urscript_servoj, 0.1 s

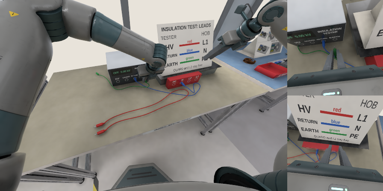R joints 86 69 -55 109 -97 90 26, 628 -435 204, 55 11 -83, 20 -98 0, 30. L joints 117 0 -114 100 -99 74 114, 632 -74 67, 52 12 -84, 21 -98 0, 13. Torso joints 579. Base. Camera 134 -12 454, 68 -7 -73, -10 -99 0
servoj([1.4950, 1.2092, -0.9524, 1.9110, -1.6936, 1.5718, 0.4556]) # right
rq_move(196) # right
servoj([2.0389, -0.0081, -1.9944, 1.7535, -1.7210, 1.2857, 1.9873]) # left
rq_move(230) # left
set_torso([0.579])
set_base([0.000, 0.000, 0.0000])

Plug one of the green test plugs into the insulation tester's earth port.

servoj([1.4954, 1.2091, -0.9519, 1.9122, -1.6929, 1.5718, 0.4565]) # right
servoj([1.9978, -0.0165, -2.0169, 1.7010, -1.7600, 1.2598, 1.9643]) # left
rq_move(255) # left
set_base([0.000, 0.000, -0.0002])
